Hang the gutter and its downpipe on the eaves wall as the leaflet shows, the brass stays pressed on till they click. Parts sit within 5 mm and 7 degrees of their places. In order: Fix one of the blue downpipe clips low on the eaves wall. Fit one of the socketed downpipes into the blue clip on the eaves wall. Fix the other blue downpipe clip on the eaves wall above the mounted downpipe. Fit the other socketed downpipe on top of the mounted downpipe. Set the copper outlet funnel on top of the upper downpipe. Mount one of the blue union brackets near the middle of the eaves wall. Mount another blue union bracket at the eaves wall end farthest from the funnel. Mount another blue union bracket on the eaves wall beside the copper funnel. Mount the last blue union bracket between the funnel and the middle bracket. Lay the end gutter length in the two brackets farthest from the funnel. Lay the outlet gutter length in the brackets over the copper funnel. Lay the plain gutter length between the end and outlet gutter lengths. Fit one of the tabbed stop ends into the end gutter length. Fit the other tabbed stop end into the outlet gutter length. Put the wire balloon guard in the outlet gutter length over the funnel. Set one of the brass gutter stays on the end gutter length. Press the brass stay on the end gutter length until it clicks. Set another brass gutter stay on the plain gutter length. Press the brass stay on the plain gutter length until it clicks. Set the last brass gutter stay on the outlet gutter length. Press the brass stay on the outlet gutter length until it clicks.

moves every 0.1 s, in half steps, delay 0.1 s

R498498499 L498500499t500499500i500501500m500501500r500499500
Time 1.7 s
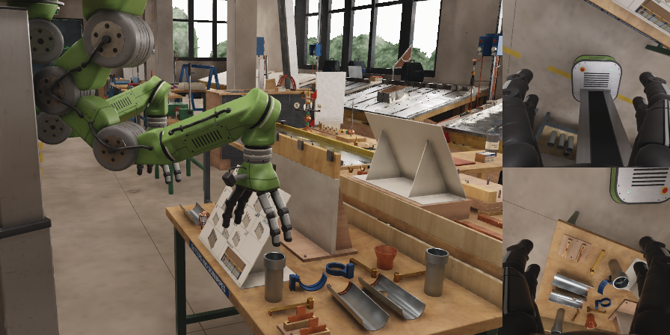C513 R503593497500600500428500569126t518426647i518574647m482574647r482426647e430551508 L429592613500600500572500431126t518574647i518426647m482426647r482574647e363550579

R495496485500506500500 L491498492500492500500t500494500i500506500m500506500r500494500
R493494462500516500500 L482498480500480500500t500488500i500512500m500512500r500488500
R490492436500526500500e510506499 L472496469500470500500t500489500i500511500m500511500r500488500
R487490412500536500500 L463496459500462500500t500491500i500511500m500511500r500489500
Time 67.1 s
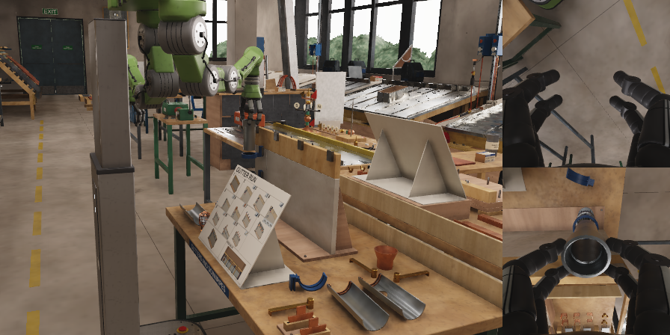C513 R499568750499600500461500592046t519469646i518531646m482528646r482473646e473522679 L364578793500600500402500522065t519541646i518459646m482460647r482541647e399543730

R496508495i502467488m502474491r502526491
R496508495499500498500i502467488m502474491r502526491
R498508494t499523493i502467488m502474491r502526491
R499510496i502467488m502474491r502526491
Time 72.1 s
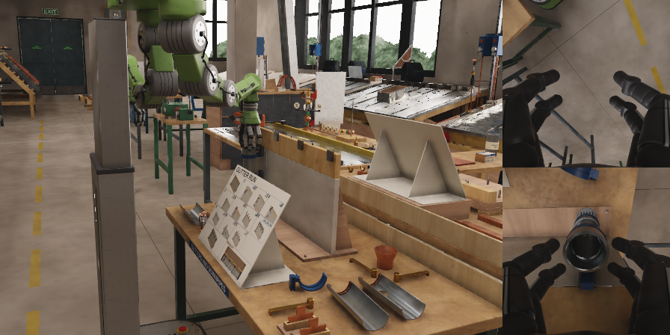C513 R499592749501600500461501592070t519457646i518542647m482540647r482460647e472534677 L364578793500600499402500522065t519541646i518459646m482460647r482541647e399543730

R511400486500480506500
R520404482502474508500
R535422477502474508500
R553444474500478506500
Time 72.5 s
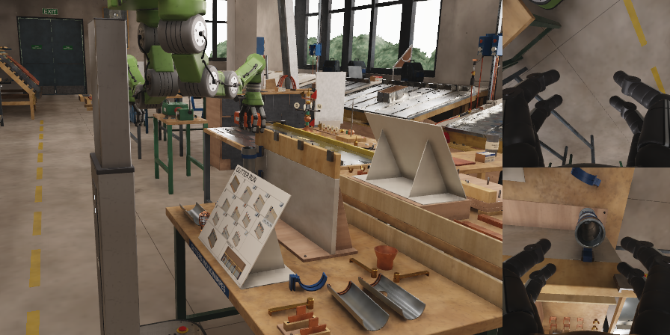C513 R501572747497600501449498586086t519449646i518551647m482550646r482449647e474526677 L364578793500600499402500522065t519541646i518459646m482460647r482541647e399543730

R574464470499480502500
R590480465499482498500
R597490461499484496500
R601494460499484496500
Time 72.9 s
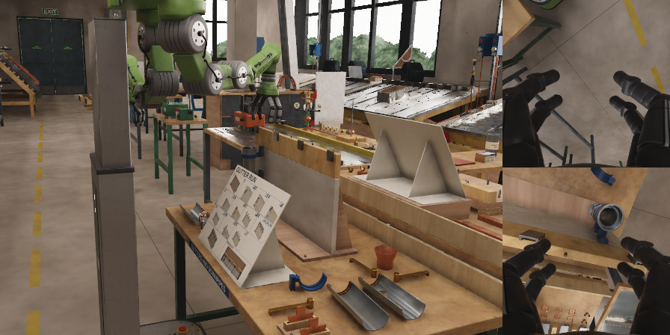C513 R516564741495600500436496577086t519449646i518551647m482551646r482449647e483518675 L364578793500600500402500522065t519541646i518459646m482460647r482541647e399543730

R600498456499482496500
R597506453499480496500e547480488
R590516451501476496500e542488481
R584528446501472496500e539500476
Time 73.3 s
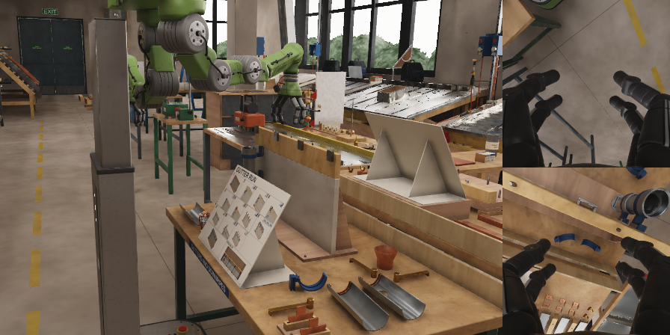C513 R539564732497600498426499567086t519449646i518551647m482551646r482449647e494513672 L364578793500600499402500522065t519541646i518459646m482460647r482541647e399543730

R574544441501468498500e533514471
R565554437501466498500
R558560435501464498500
R552562437503464497500
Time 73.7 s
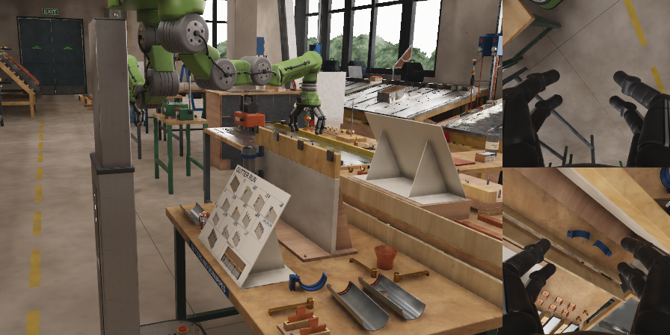C513 R555573719498600498412499548086t519449646i518551647m482551646r482449647e501515666 L364578793500600500402500522065t519541646i518459646m482460647r482541647e399543730

R540554446501468498500
R528538460501476498500
R514522477501488498500
R505508488500496500500
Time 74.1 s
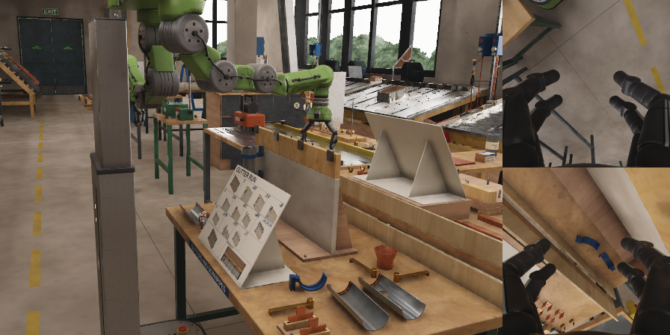C513 R565585708500600499403500525086t519449646i518551647m482551646r482449647e505521660 L364578793500600500402500522065t519541646i518459646m482460647r482541647e398543730

hold
hold
hold
B502496500
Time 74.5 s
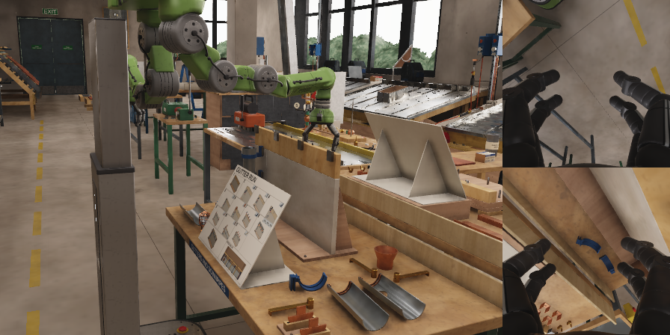C513 R566586707499600499403500524086t519449646i518551647m482551646r482449647e505521659 L364578793500600499402500522065t519541646i518459646m482460647r482541647e398543730

B506486500
R501500496 B512474500
B517463500
B521454500
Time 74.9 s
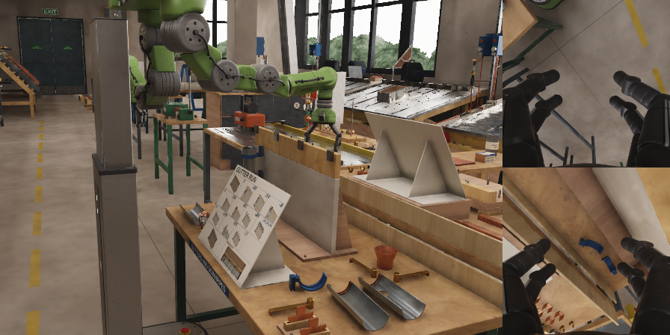C513 R569586704500600499403500524086t519449646i518551647m482551646r482449647e510521655 L367579790500600499402500522065t519541646i518459646m482460647r482541647e403543725

B523448500
B525444501
B525444501
R492496502499500498500 B524446500
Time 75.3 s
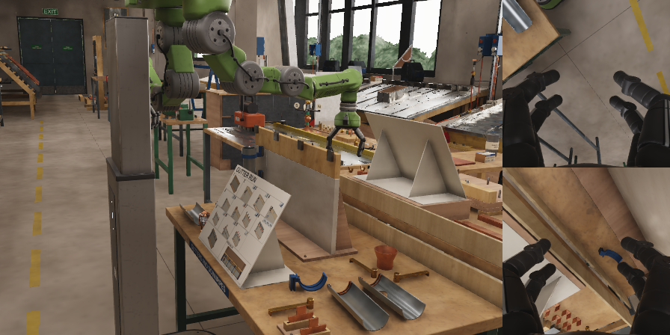C513 R589586685499600500403499524086t519449646i518551647m482551646r482449647e528521638 L386577771499600500402499522065t519541646i518459646m482460647r482541647e421543709

R492496502 B522451500
B519459500
B514468500
B509479500
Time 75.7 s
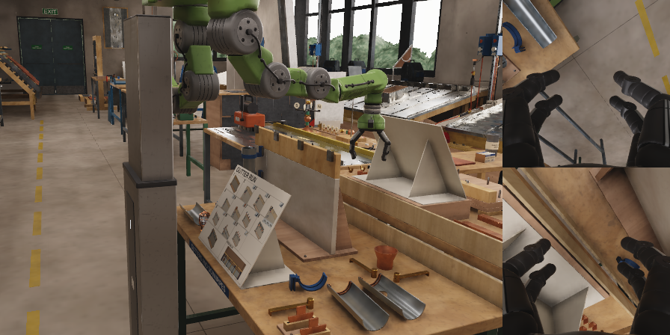C513 R605586669500600500403500524086t519449646i518551647m482551646r482449647e544521622 L403577755499600500402499522065t519541646i518459646m482460647r482541647e438543693

B504491500
hold
hold
hold
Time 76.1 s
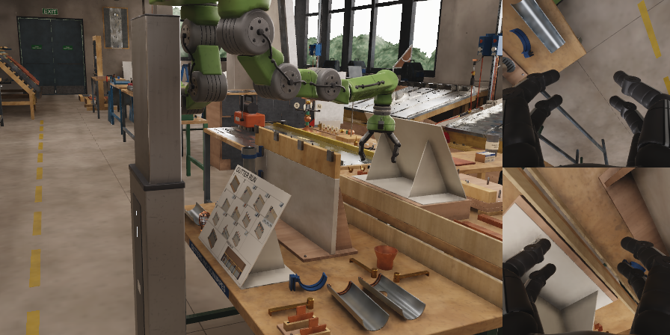C513 R610586665500600500403500524086t519449646i518551647m482551646r482449647e549522618 L408577750499600500402499522065t519541646i518459646m482460647r482541647e442543689

hold
hold
hold
hold
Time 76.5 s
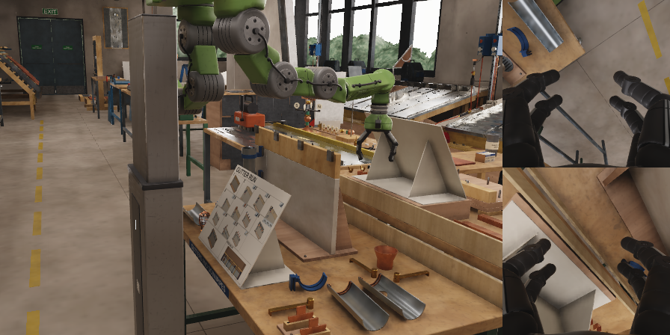C513 R609586666500600499403500524086t519449646i518551647m482551646r482449647e549521618 L407578752500600499402500522065t519541646i518459646m482460647r482541647e442543688

hold
hold
R498514478500494500500
R501532454500488500500
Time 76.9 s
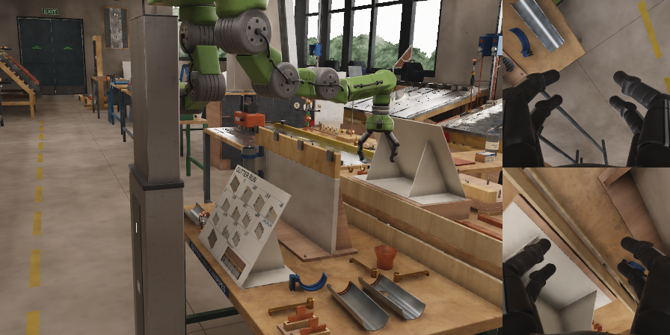C513 R609586666500600499403500524086t519449646i518551647m482551646r482449647e549521618 L407578751500600500402500522065t519541646i518459646m482460647r482541647e442543689

R502550435500482500500
R500560423502476499500
R497564418502474501500
R495564420500474500500
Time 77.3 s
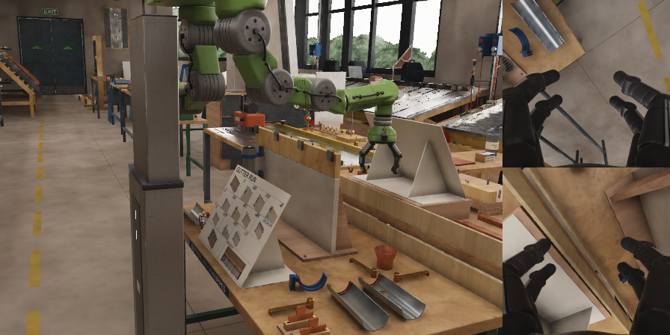C513 R610596653500600500401500510086t519449646i518551647m482551646r482449647e546530610 L407578751500600500402500522065t519541646i518459646m482460647r482541647e442543688

R494564423500474500500
R493566421500474500500
R497566418500474500500
R497566418500476500500
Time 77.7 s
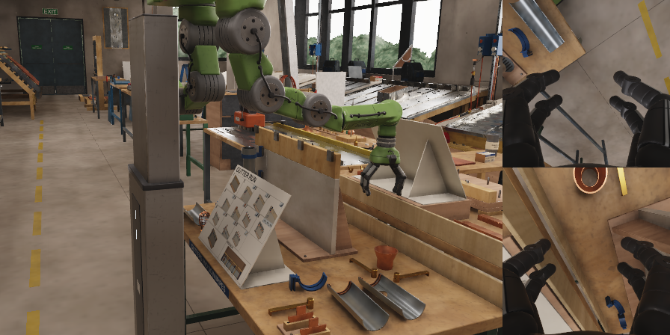C513 R608611636500600500400500490086t519449646i518551647m482551646r482449647e541540599 L407578751500600499402500522065t519541646i518459646m482460647r482541647e442543689

R497564420499476498500
R495566420499474498500
R497564428500476500500
R496560438500480500500
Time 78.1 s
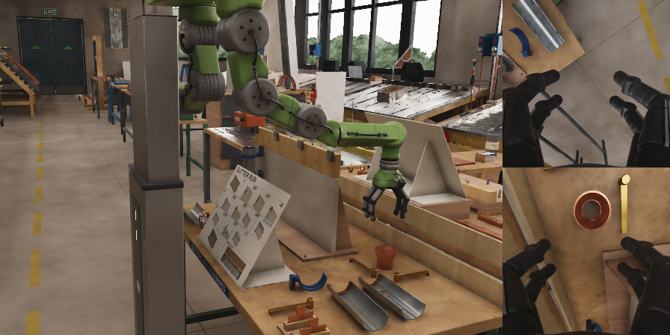C513 R608625619500600500404500471086t519449646i518551647m482551646r482449647e537547591 L407578751500600500402500522065t519541646i518459646m482460647r482541647e442543689

R497552461
R497542484499496498500
R501522496
R499506498
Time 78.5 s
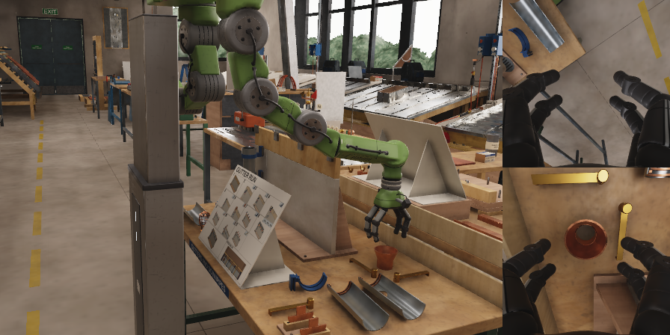C513 R607637610500600500408500462086t519449646i518551647m482551646r482449647e538550588 L407578751500600500402500522065t519541646i518459646m482460647r482541647e442543689

hold
hold
hold
hold
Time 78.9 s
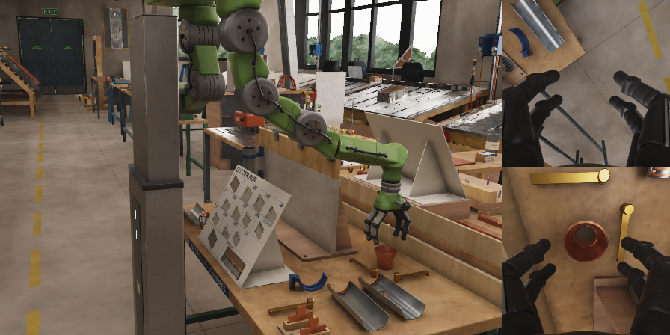C513 R607638610500600500408500462086t519449646i518551647m482551646r482449647e537551588 L407578751500600500402500522065t519541646i518459646m482460647r482541647e442543689

R500524500
R501548502
R500554500501500502500
R500542500
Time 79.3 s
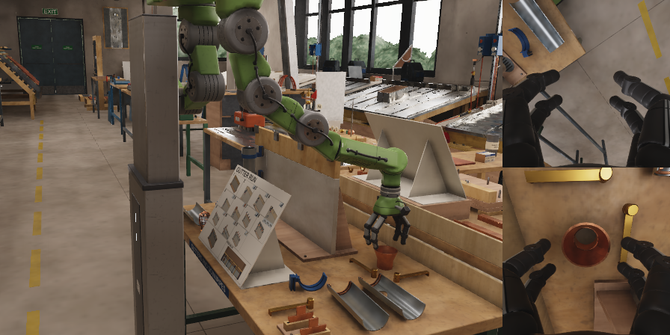C513 R607644610500600500408500462086t519449646i518551647m482551646r482449647e540551589 L407578751500600500402500522065t519541646i518459646m482460647r482541647e442543689

R498524499
hold
hold
hold
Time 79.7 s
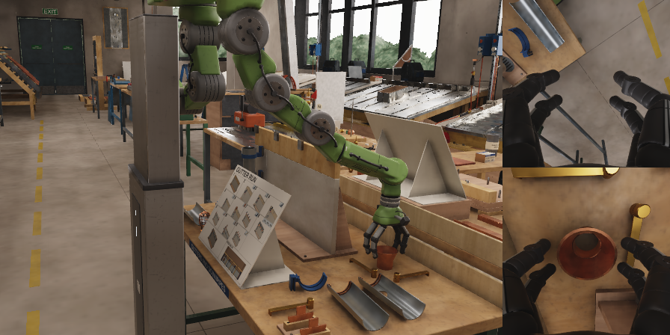C513 R607650610499600500408499462086t519449646i518551647m482551646r482449647e543550590 L407578751500600500402500522065t519541646i518459646m482460647r482541647e442543689

Rt499506500i500497500m500497500r500503500
Rt499511500i500491500m500491500r500509500
Rt500513500i500488500m500488500r500512500
Ri500488500m500488500r500512500
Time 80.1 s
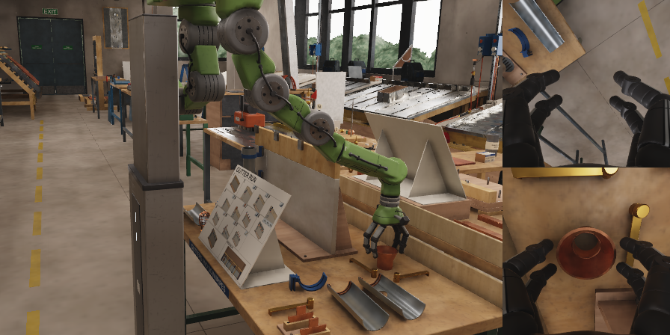C513 R607650610499600500408500462078t518454646i518548646m482548646r482452647e543550590 L407578751500600500402500522065t519541646i518459646m482460647r482541647e442543689

Rt500503500i500495500m500495500r500505500
Rt500499500i500495500m500495500r500505500
Rt500515498i500478496m500479496r500521496
Rt500532491i500457485m500458485r500542485
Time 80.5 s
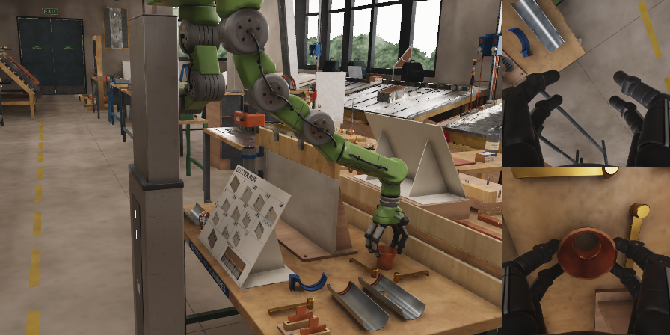C513 R607650610499600500408499462062t518461646i518539647m482538646r482462647e543550590 L407578751500600500402500522065t519541646i518459646m482460647r482541647e442543689

R499496498t500542484i500447474m500449474r500551474
R499482498t500532488i500455481m500457480r500542481
R499466498t499523493i500463488m500466488r500532489
R499460498t499516497i500473493m500475493r500522494
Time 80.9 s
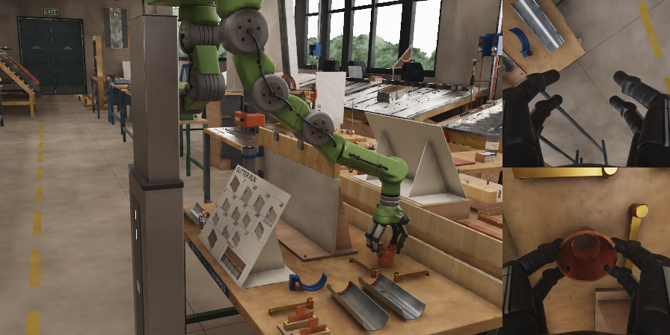C513 R607648610499600500408499462051t519468645i518534646m482532645r482470645e542550589 L407578751500600500402500522065t519541646i518459646m482460647r482541647e442543689

R499464498t499508499i500483497m500485497r500512498
R499478498t499503500i500490499m500492499r500505500
R499492498t499502500i500494499m500496499r500502500
Rt499501500i500497500m500498500r500501500
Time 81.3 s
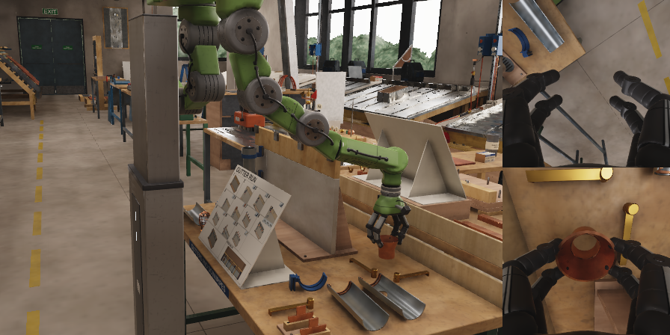C513 R607641610500600500408500462053t519465646i518535646m482532646r482468646e539551588 L407578751500600500402500522065t519541646i518459646m482460647r482541647e442543689

Rt499500500i501500500m501500500r500499500
Ri500501500m500501500r500499500
Rt500501500i500499500m500499500
R497486503500504500500t500505499i500493499m500493499r500506499
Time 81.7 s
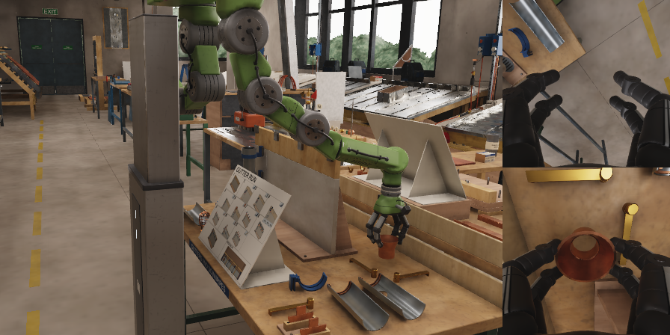C513 R607641610499600500408499462056t518464646i518536646m482534646r482466646e539550588 L407578751500600500402500522065t519541646i518459646m482460647r482541647e442543689

R495464510500508500500t500509499i500488498m500488498r500512498
R488442524502518499500i500488498m500488498
R481426541502532499500t500506499i500492499m500492498r500507499e476488509 Le500502500
R476416553502540499500t500503499i500495499m500495499r500503499
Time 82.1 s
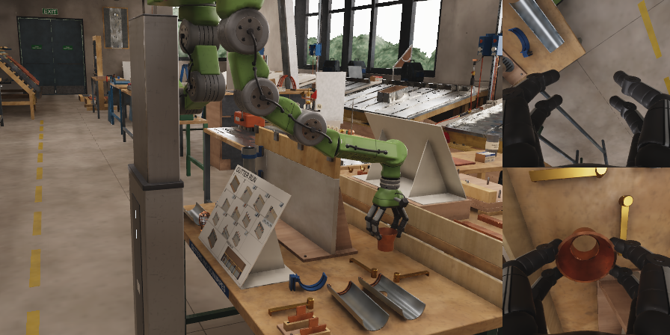C513 R606634613500600500405500469053t518466646i518535646m482533646r482468646e536550589 L407578751500600500402500522065t519541646i518459646m482460647r482541647e442543689

R475414557500542500500t500501500i500498500m500498500r500501500
R475416557501542502500t500499500i501500500m500499500r500499500
R475414555502542501500i500501500m500501500
R475414555502544501500t500501500m500499500
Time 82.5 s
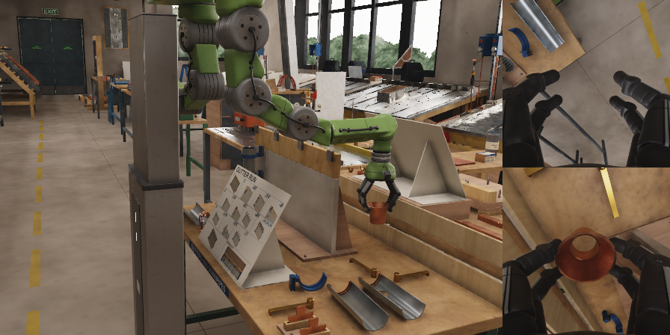C513 R601616626501600501400501499055t518464646i518535646m482534646r482466646e531547592 L407578751500600500402500522065t519541646i518459646m482460647r482541647e442543689

R473414556503544503500t500504499i500495499m500495499r500505499
R471414557503542503500t500508499i500489499m500489498r500510499
R470414555502542501500t500509498i500487498m500488497r500512498
R470414555502542501500t500506499i500491499m500491498r500508499
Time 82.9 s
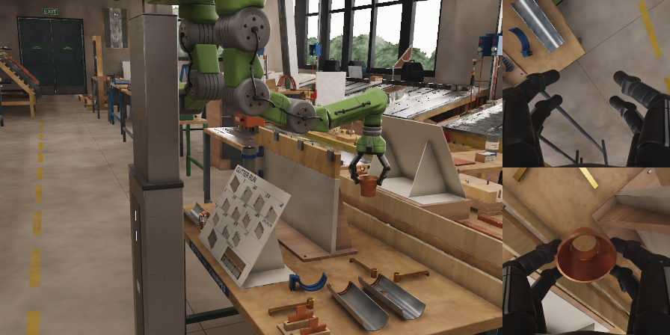C513 R596597638501600503405500532054t518465646i518535646m482533646r482467646e530543596 L407578751500600500402500522065t519541646i518459646m482460647r482541647e442543689

R470414555503542503500t500503500i500495500m500495500r500503500
R470412555503542503500t500501500i500498500m500498500r500501500
R470414553501542502500t500500501i500500499m501500500r500499500
R470414553501542502500t500499500i500501500m500501500r500498500
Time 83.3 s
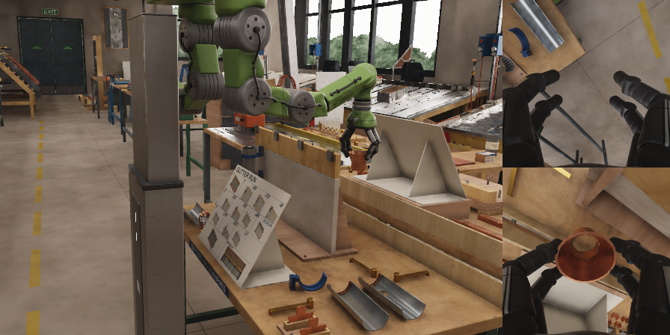C513 R589578651501600505420498560054t519465646i518535647m482533646r482467646e530536602 L407578751500600500402500522065t519541646i518459646m482460647r482541647e442543689

R470414553503542503500i500502500m500501500
R470416553503540503500t500502500i500498500m500498500r500502500
R469418551502540501500t500505499i500493499m500493499r500507499
R473426543502534501500t500509498i500485497m500487497r500513497
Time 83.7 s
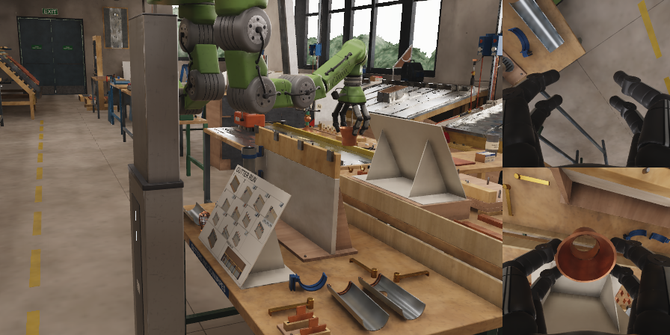C513 R583560664502600505443497582057t519464646i518536646m482534646r482466646e531526610 L407578751500600500402500522065t519541646i518459646m482460647r482541647e442543689

R480444531502526501500i500488498m500489498r500510498
R486466517502516501500t500504499i500493499m500494499r500505499
R493486504t500501500i500496500m500497500r500501500
Rt500500501i500499500m500499500r500499500
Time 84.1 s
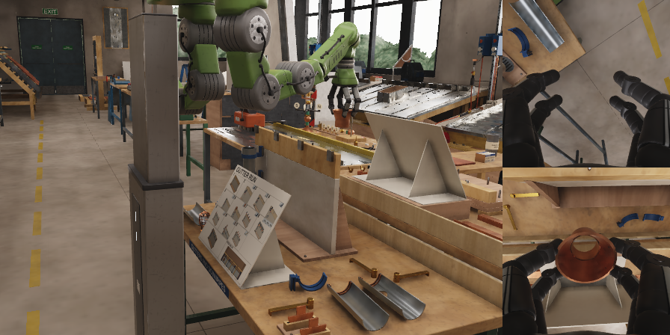C513 R579548672502600506462495592052t519466646i518534646m482533646r482468646e530517615 L407578751500600499402500522065t519541646i518459646m482460647r482541647e442543689

Rt500499500i500501500m500501500r500499500
Rt500499500m500502500r500498500
Rt499500500m500501500r500500501
Rt500504499i500494499m500495499r500505499
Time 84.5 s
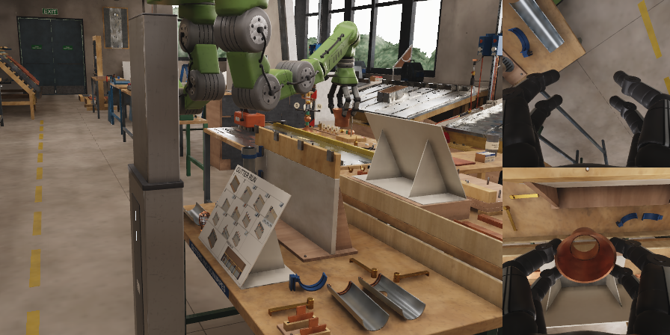C513 R579548672502600506462495592056t519464646i518535646m482534646r482466646e531517615 L407578751500600500402500522065t519541646i518459646m482460647r482541647e442543689

Rt500508499i500488498m500488498r500512498 B498504500
Rt500510498i500485497m500485497r500515497 B493510500
Rt500507499i500490498m500490498r500509498 B488518500
Rt500503500i500494500m500495500r500505500 B483525500
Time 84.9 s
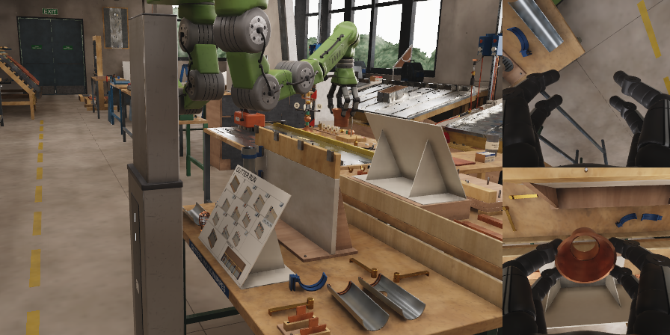C513 R578548672502600506462495592051t519466646i518533646m482532646r482468646e529517617 L406577752499600500402499522065t519541646i518459646m482460647r482541647e440543690

Rt500501500i500497500m500498500r500502500 B479531500
Rt500499500i500499500m500501500r500500501 B474538500
Rt500499500i500501500m500501500r500499500 B471543500
Rt500499500i500502500m500502500r500498500 B468547500
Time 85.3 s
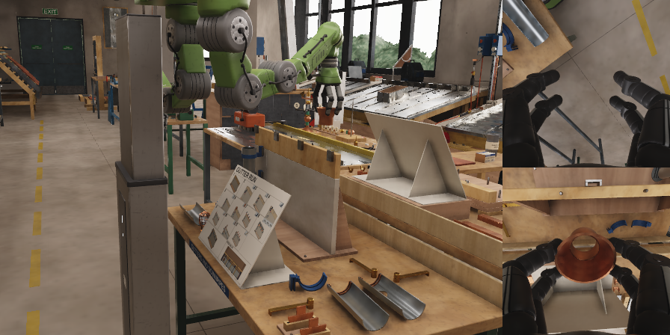C513 R564548681502600506462495592053t519465646i518534646m482533646r482466646e515517625 L392578761500600500402500522065t519541646i518459646m482460647r482541647e427543699

B466551500
Rt500502500i500497499m500497499r500503499 B464554499
Rt500506500i500491499m500491499r500509499 B462556499
Rt500511498i500485497m500485497r500515497 B461556500
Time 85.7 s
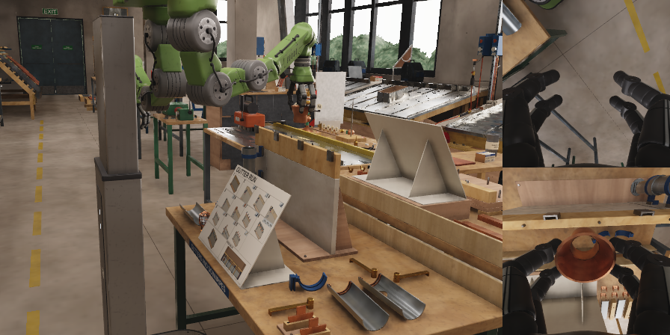C513 R542548696502600506462495592055t519464646i518535646m482535646r482465646e493517640 L370578776500600500402500522065t519541646i518459646m482460647r482541647e405543714

Rt500508499i500488498m500488498r500512498 B461556500
Rt500504499i500493499m500494499r500507499 B462555500
Rt500501500i500497500m500497500r500503500 B464554500
Rt499500500i500499500m500499500r500501500 B466551500
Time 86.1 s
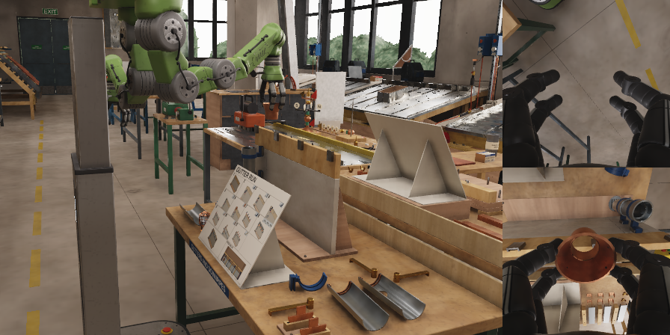C513 R516547713502600506462495592051t519466646i518533646m482532646r482467646e468517657 L344578793500600499402500522065t519541646i518459646m482460647r482541647e380543730

Rt500499500i500501500m500501500r500499500 B468547500
Rt500498500i500501500m500501500r500498500 B472542500
Ri500502500m500502500r500498500 B476537500
Rt500501500i500499500m500499500r500501500 B479531500
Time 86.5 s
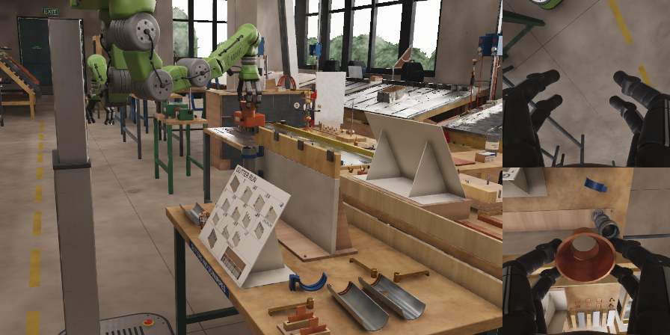C513 R495547727502600506462495592055t519464646i518535646m482534646r482466646e447517671 L324578807500600499402500522065t519541646i518459646m482460647r482541647e359543744

Rt500505500i500493499m500494499r500507499 B483524500
Rt500510498i500486497m500486497r500514497 B488517500
Rt500510498i500485497m500485497r500515497 B493510500
Rt500505499i500492499m500492499r500507499
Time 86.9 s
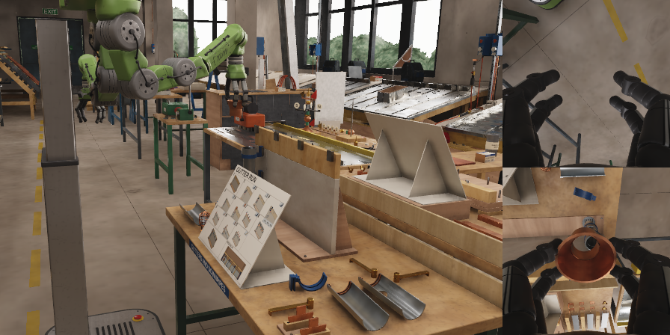C513 R483547735502600506462495592052t519466646i518534646m482533646r482467646e436517678 L312578815500600499402500522065t519541646i518459646m482460647r482541647e348543751

Rt500501500i500496500m500496500r500503500
Rt500499500i500499500m500499500r500501500
Rt500499500i500501500m500501500r500499500
Rt500498500i500501500m500501500r500498500
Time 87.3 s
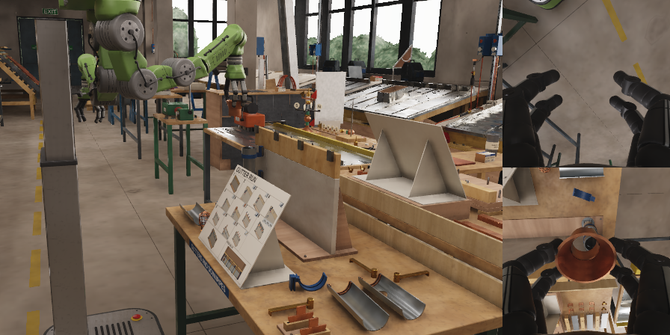C513 R484548735502600506462495592053t519465646i518534646m482533646r482467646e435517679 L312577815499600500402500522065t519541646i518459646m482460647r482541647e347543752

Rt500499500r500499500
Rt500502500i500497500m500497500r500503500
Rt500506500i500491499m500491499r500509499
Rt500510498i500486497m500486497r500515497
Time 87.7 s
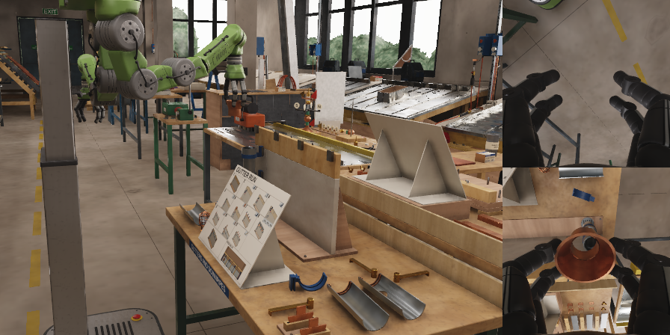C513 R483547735502600506462495592055t519464646i518535646m482534646r482465646e435517679 L311578815500600499402500522065t519541646i518459646m482460647r482541647e347543752

Rt500507499i500490498m500490498r500511498
R502504499t499503499i500495499m500495499r500505499
R507518508t499500500i500498500m500498500r500502500
R514534519t500499500i500500501m500501500r500499500e510516514
